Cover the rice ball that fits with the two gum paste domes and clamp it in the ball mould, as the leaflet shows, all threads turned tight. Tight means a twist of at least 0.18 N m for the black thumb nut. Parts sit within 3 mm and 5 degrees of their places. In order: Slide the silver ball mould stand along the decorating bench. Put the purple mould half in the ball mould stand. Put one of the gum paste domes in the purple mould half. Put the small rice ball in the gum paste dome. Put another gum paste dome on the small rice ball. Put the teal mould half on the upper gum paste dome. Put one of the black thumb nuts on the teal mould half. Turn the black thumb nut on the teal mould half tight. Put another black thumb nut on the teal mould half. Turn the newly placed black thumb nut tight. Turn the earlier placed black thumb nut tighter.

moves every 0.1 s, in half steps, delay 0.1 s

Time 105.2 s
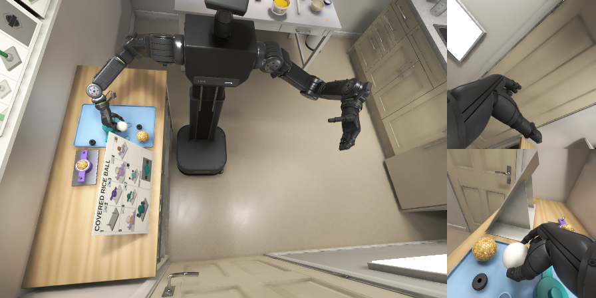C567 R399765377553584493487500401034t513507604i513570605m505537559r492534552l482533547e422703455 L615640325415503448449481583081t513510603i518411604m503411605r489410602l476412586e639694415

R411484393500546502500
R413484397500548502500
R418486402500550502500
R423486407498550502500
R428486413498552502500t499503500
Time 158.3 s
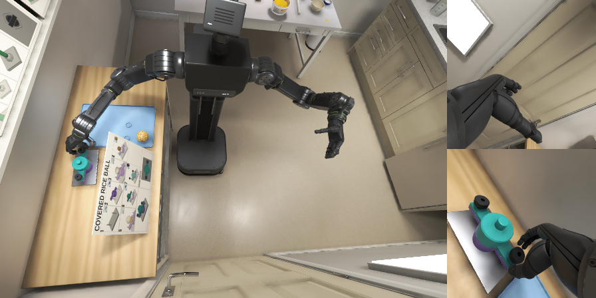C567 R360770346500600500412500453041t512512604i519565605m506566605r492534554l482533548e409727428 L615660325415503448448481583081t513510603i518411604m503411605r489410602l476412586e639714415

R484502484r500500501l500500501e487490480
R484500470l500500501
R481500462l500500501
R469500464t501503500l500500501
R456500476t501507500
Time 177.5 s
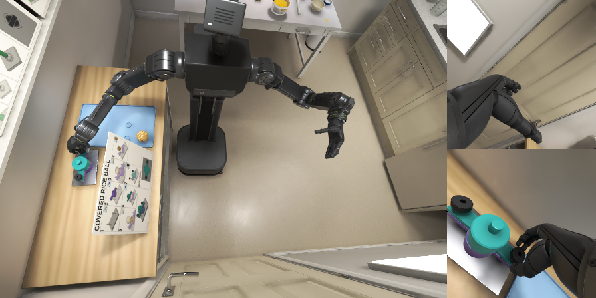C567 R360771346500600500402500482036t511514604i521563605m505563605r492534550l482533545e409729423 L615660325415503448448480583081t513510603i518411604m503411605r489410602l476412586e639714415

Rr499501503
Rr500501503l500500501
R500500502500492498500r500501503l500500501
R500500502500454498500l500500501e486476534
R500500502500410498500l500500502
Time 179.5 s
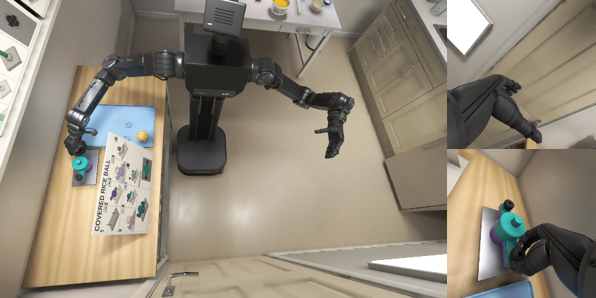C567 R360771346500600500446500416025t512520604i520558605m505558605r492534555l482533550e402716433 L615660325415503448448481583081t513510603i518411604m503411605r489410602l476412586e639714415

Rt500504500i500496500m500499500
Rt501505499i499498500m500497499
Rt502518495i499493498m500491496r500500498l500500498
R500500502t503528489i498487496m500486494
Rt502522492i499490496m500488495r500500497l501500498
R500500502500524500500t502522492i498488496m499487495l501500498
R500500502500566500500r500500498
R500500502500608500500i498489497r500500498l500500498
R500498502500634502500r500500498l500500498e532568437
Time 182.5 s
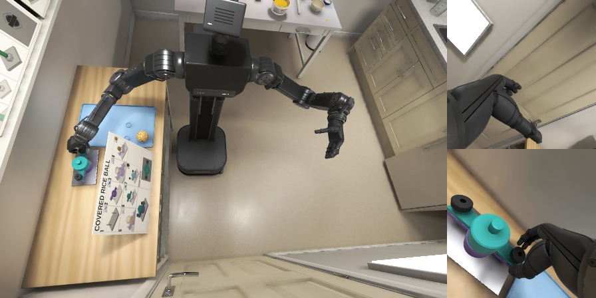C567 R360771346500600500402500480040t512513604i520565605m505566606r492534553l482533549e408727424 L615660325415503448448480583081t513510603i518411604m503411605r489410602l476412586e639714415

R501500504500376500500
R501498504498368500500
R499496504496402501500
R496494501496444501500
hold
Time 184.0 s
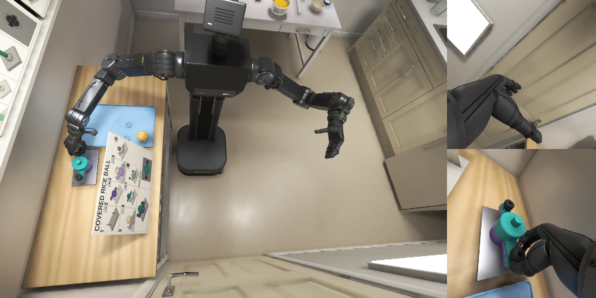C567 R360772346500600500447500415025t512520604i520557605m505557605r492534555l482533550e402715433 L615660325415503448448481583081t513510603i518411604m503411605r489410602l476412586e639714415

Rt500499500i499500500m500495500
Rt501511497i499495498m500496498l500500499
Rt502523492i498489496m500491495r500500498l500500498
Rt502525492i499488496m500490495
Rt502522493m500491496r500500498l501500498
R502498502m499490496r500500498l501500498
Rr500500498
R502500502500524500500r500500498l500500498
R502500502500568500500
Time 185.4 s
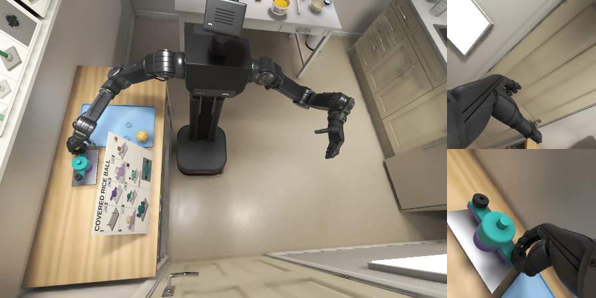C567 R361772346501600500404501472019t506524603i521554605m506556605r492534549l482534544e408727424 L615660325415503448448480583081t513510603i518411604m503411605r489410602l476412586e639714415

Rt514529488l500501499
Rr499501499
Rt515530487m499485493
Rt511523492i497488496m500489496
Rt504508499i499496499m500497499r501500500
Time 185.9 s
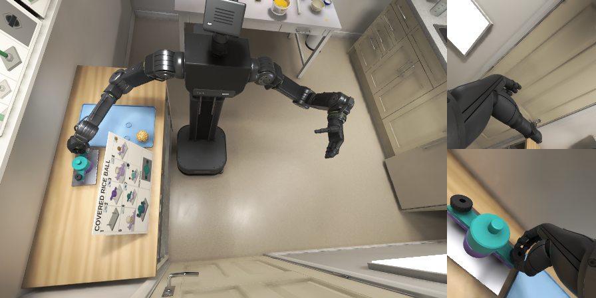C567 R360772346500600500402500482018t507524603i522554605m504554605r491535547l482535543e408727423 L615660325415503448449481583081t513510603i518411604m503411605r489410602l476412586e639714415

Rt499499500i500501500m501501500
Rt500499500m500501500
Rt500499500i500502500m500502500
Rt501498500i500502500m500502500
Rt502495500i500506500m500506500r500499501l500500501
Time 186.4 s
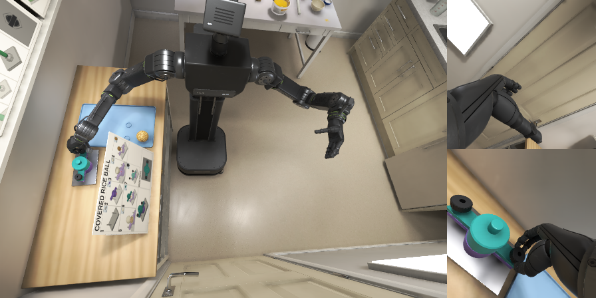C567 R360771346500600500402500482023t506521604i522556605m505557605r492535547l482535543e408727423 L615660325415503448448481583081t513510603i518411604m503411605r489410602l476412586e639714415

Rt504491500i499509500m500509500l500499503
R500500502t505493501i498508500r499499505
Rm501504500l500499504
Rt503499500
Rt502500500r500500502l500500502
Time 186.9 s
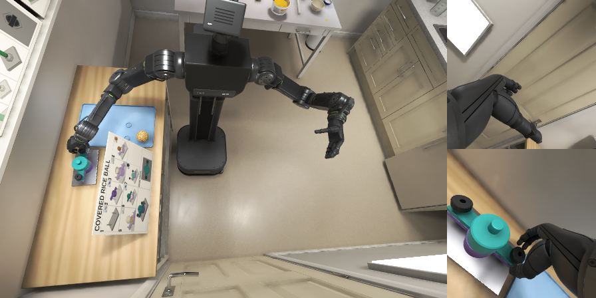C567 R360771346500600500402500482040t511513605i520565605m505565605r492534552l482533547e408727423 L615660325415503448448480583081t513510603i518411604m503411605r489410602l476412586e639714415

R500500502500492500500r500500502l500500501
R500500502500454500500l500500501
R500500502500410500500r500500502l500500501e480454559
R501498504500376500500
R501496504498368500500l501500501
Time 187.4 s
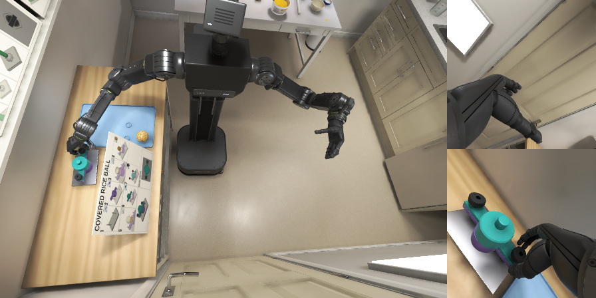C567 R361772346501600501416501446040t512513604i520566605m506565605r492534555l481534549e405722430 L615660325415503448449480584081t513510603i518411604m503411605r489410602l476412586e639714415

R498496502496402501500
R498494500496444501500
R498496500l500499501
hold
hold
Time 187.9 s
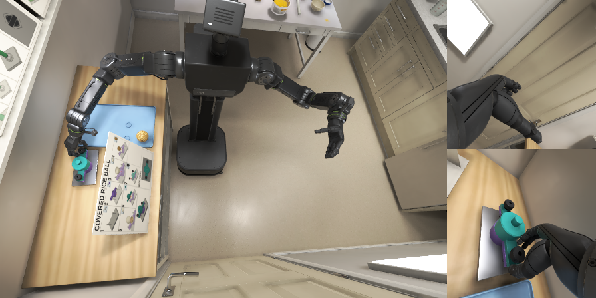C567 R360772346500600500447500415040t512513604i520566605m506565605r492534555l482533550e401714434 L615660325415503448448480583081t513510603i518411604m503411605r489410602l476412586e639714415

hold
hold
Rt500505500i500495500m500495500
hold
Rt500505500i500495500m500495500
Rt500504500i500495500m500495500
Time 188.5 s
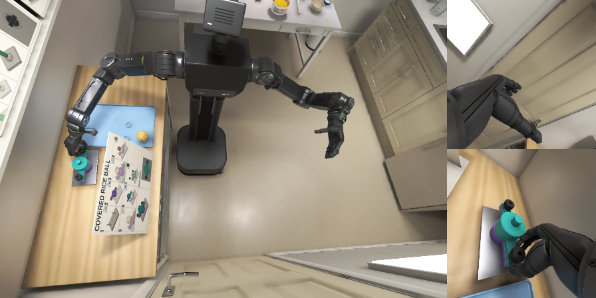C567 R360772346500600500447500415032t513516605i520561605m506561605r492534555l482533550e401714434 L615660325415503448448481583081t513510603i518411604m503411605r489410602l476412586e639714415

Rt500504500i500495500m500495500
Rt500504500i500495500m500495500
Rt500504500i500499500m500495500
Rt500505500m499500500
Rt501511497i499493498m499495498r500500499l500500499
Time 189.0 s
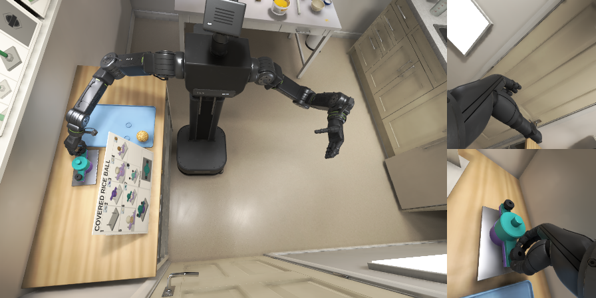C567 R360772346500600500447500415023t513522605i520557606m505557606r492534555l482533550e401714434 L615660325415503448448481583081t513510603i518411604m503411605r489410602l476412586e639714415

Rt502520493i498488496m499490495r500500497l501500498
R500500502500522500500t502519494
R500500502500562500500t502521492i498487496m500489495l501501498
R500498502500600500500t503521493m500489496r500500498l501500498
R500498502500624502500r500500498
R500496502498610502500t507523492i498487496m500487495r500500498l500500498
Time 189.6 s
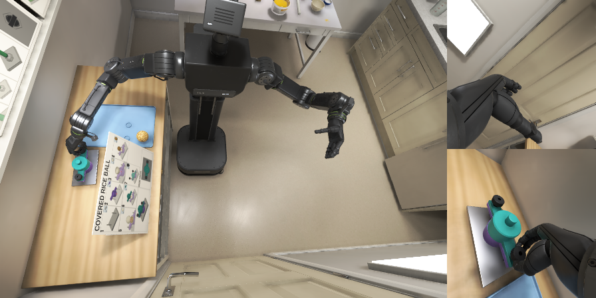C567 R360772346501600501416501445019t507524604i521555605m505556605r492534552l483533547e405721430 L615660325415503448448480583081t513510603i518411604m503411605r489410602l476412586e639714415

R500496502498574502500t510526490i497486496m500486494r500500498l500500498
Rt512529488i497485495m499484493r500500498
Rt515529488r500500498l500500498
Rm498483493r500501498
Rt516529487l500501499
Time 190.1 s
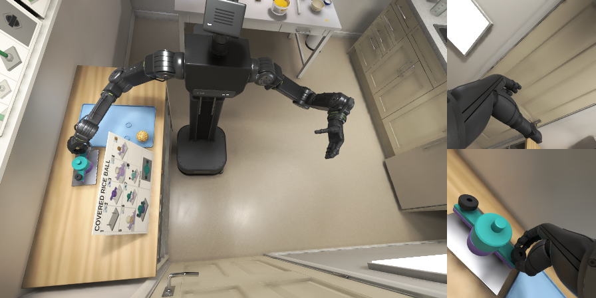C567 R361772346500600499403500475018t505524603i522553605m505556605r492534549l482533544e408726425 L615660325415503448448480583081t513510603i518411604m503411605r489410602l476412586e639714415

R499498504502504500500
R499498504502518500500e492494487
R498498502500534500500t516529487i495485494r500501499l500501499e483484478
R499498504500532500500
Rt517529487
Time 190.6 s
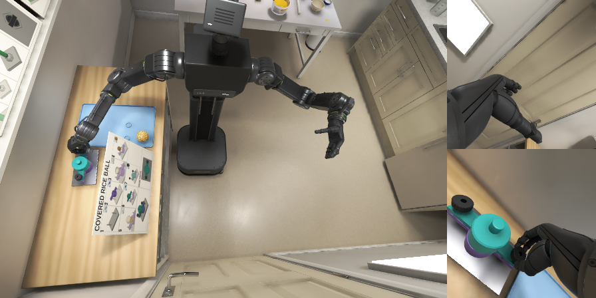C567 R360772346500600500401500487018t507524604i521554605m504555605r492535547l482534543e406725423 L615660325415503448448480583081t513510603i518411604m503411605r489410602l476412586e639714415

hold
hold
Rt516530486m501485493r499501500
hold
hold
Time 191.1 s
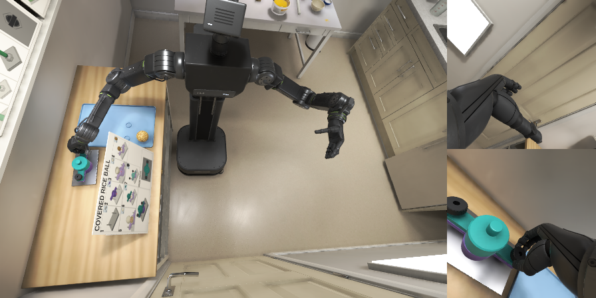C567 R360772346500600500400500490019t510523604i520554605m505555605r492536547l482535543e406725422 L615660325415503448448480583081t513510603i518411604m503411605r489410602l476412586e639714415

Rt508516495i498492497m499492497
R500498502t499500500i500499500m499500500r501499500
Rt499499500i500501500m499501500
Rt500499500i500502500m500501500
Rt501499500i499502500m500502500
Rt501498500i499502500m500503500
Rt502492500i499508500m500508500r499500502l500499501
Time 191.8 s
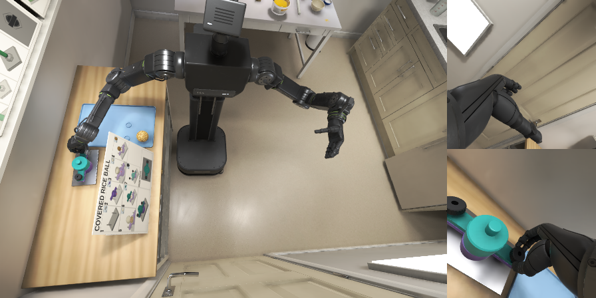C567 R360772347500600500400500491026t510520604i520558605m504558605r492535547l482535543e406725422 L615660325415503448449481584081t513510603i518411604m503411605r489410602l476412586e639714415

Rt502492500i500509500m500508500r499499503l500499504
Rt502494500i500506500m501506500r500498504
Rm501502500r500499505
Rt501500500l501499503
Rr500501503
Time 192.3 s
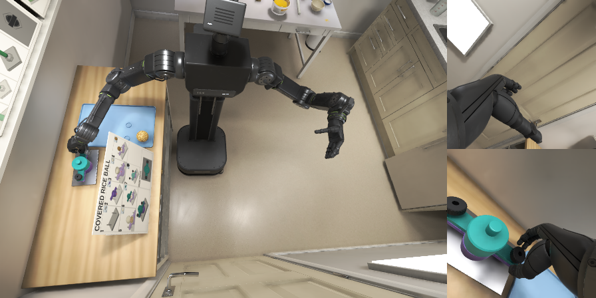C567 R360772346500600500400500491041t512513604i520566605m505566605r492534553l482533547e406725422 L615660325415503448448481583081t513510603i518411604m503411605r489410602l476412586e639714415

R498498502500482500500r500500502l501499502e484476516
R500498502500450500500l500500502e475454540
R500498502500420500500r500500501
R503498504500400498500e486452558
R501498504500394500500
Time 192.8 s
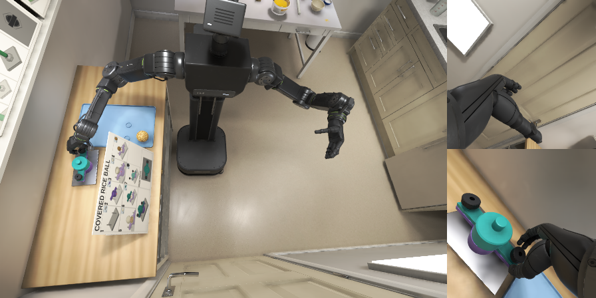C567 R360772346500600501410501457040t512513604i520566605m505566605r492534555l482533550e402717429 L615660325415503448449481583081t513510603i518411604m503411605r489410602l476412586e639714415

R500498502498392500500
R498498502498410500500
R498496500496442501500
hold
hold
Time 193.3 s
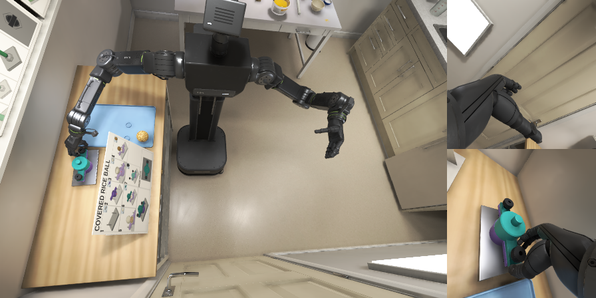C567 R360772347500600501445501417040t512513604i520566605m505566605r492534555l482533550e399709433 L615660325415503448449481583081t513510603i518411604m503411605r489410602l476412586e639714415

hold
hold
Rt500503500i500497500m500497500
Rt500505500i500495500m500495500
Ri500495500m500495500
Rt500504500i500494500m500495500
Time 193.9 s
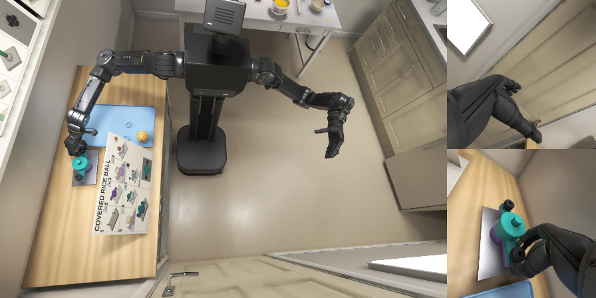C567 R360772346500600500446500416032t512517604i520561605m505561605r492534555l482533550e399709434 L615660325415503448448481583081t513510603i518411604m503411605r489410602l476412586e639714415

Rt500504500i500494500m500494500
Ri500494500m500494500
Rt500504500i500494500m500494500
Rt500504500i500499499m500500499
Rt500505499i499496499m500496498
Rt502517495i498490497m500490496r500500498l500500498
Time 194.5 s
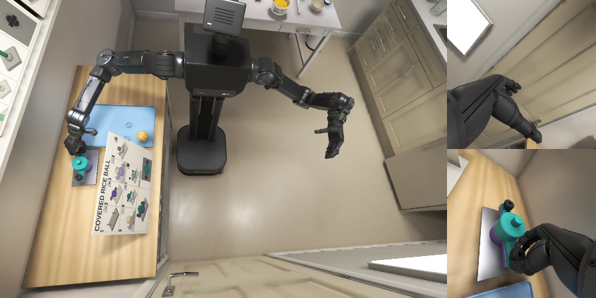C567 R360772346500600500446500416023t513521604i520556606m505557605r492534555l482533550e399709434 L615660325415503448448481583081t513510603i518411604m503411605r489410602l476412586e639714415

Rt503528489i497484494m499484493
Rt503530488i497482494m499483493r500500497l501500498
R500498502500506500500i498482494m499483493l501501498
R500498502500540500500t503530487r500500498
R500500502502582500500r500500498l500500498
R500498502500614500500t503530487r500500498l500500498
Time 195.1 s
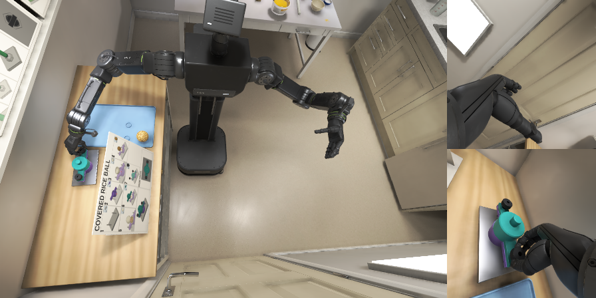C567 R360772346501600500433501426019t511523604i522554605m505555605r492534552l483533547e400712433 L615660325415503448448481583081t513510603i518411604m503411605r489410602l476412586e639714415

R500498502500622502500e521564449
R500498502498592502500t508529488r500500498l500500498
R499498504500554502500t513528488i495486494m499481491r500500498
Rt517528488l500501498
Rt519529488i496488495r500501498
